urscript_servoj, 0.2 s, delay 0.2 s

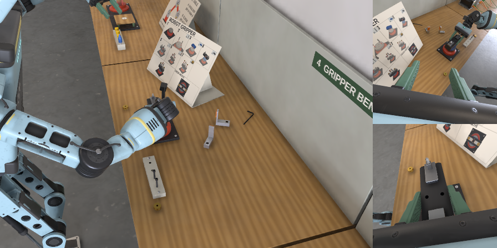R joints 70 22 -60 70 -78 60 -63, 555 -5 117, 0 82 -57, 100 -1 0, 50. L joints 60 83 -28 101 -54 67 -45, 467 393 369, 44 -69 -57, -84 -54 0, 60. Torso joints 489. Base. Camera 345 -1103 938, 23 75 -63, 96 -29 1
servoj([1.2160, 0.3777, -1.0427, 1.2197, -1.3605, 1.0493, -1.1030]) # right
rq_move(140) # right
servoj([1.0415, 1.4497, -0.4803, 1.7549, -0.9474, 1.1748, -0.7781]) # left
rq_move(117) # left
set_torso([0.489])
set_base([0.000, 0.000, 0.0000])

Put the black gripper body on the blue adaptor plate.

servoj([1.2041, 0.3689, -1.0445, 1.2047, -1.3607, 1.0396, -1.1204]) # right
rq_move(163) # right
servoj([1.0389, 1.4521, -0.4807, 1.7557, -0.9445, 1.1726, -0.7807]) # left
